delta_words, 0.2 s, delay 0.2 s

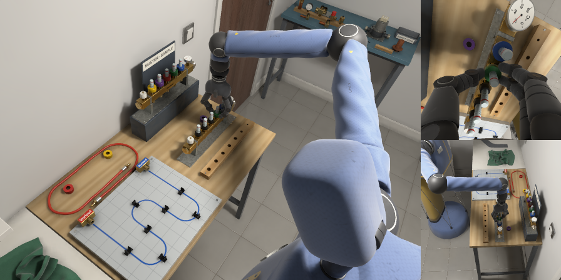R 120 987 1051, 5 100 0, 96 -5 -28, 25, tips 0 -22 175, 15 24 178, -15 26 177. Camera 1118, 7 75 66, 100 -9 0

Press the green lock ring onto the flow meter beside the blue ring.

R right 1 up 11 open 10t500494500i500507500m500506500
